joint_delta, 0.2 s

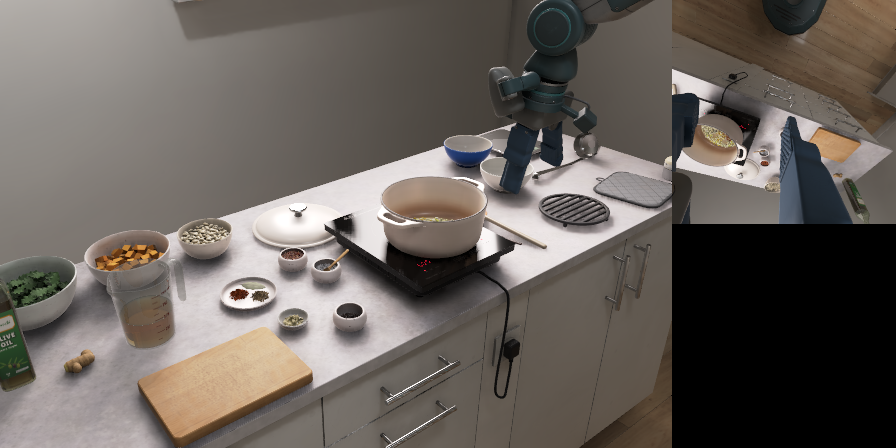R joints -16 5 120 0 45 11, 464 127 385, 18 5 -98, -10 99 3, 90. Torso joints 385. Camera -131 874 808, 73 -50 -47, -58 -81 -3

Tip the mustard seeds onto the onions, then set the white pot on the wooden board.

R484529538500338475500
